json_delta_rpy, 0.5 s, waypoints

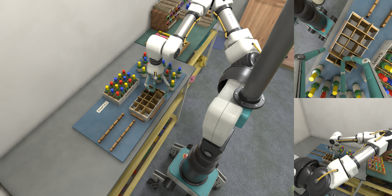R 407 -65 901, -2 4 -100, 99 11 -1, 43, tips 0 -74 200, 5 3 198, -4 2 198. Base. Camera 45 449 1666, 38 -47 -80, -78 -62 0

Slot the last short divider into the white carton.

{"arm": {"position": {"x": 0.0, "y": -0.2, "z": -18.4}, "rotation": {"roll": 0.0, "pitch": -0.1, "yaw": 0.0}, "grip": 0.34, "thumb": {"thumb_x": 0.0, "thumb_y": -0.2, "thumb_z": 0.0}, "index": {"index_x": -21.5, "index_y": -2.0, "index_z": -8.4}, "middle": {"middle_x": 21.4, "middle_y": -0.3, "middle_z": -8.1}}, "base": {"forward": 0.0, "left": -0.1, "turn_left": 0.0}}
